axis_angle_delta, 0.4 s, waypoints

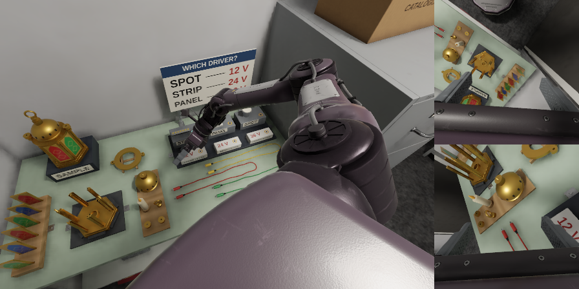R 495 -309 154, 25 70 -67, 49 -69 -53, 110. L 471 181 536, 0 0 -100, 0 100 0, 110. Base. Head -50 53. Camera 104 -59 816, 38 -46 -80, -77 -64 0

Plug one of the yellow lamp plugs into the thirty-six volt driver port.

right position: -3.5 -7.7 -4.8; rotation: -0.48 -0.69 0.54 27.6
left position: 0.0 0.0 0.0; rotation: -0.64 -0.75 0.18 0.1
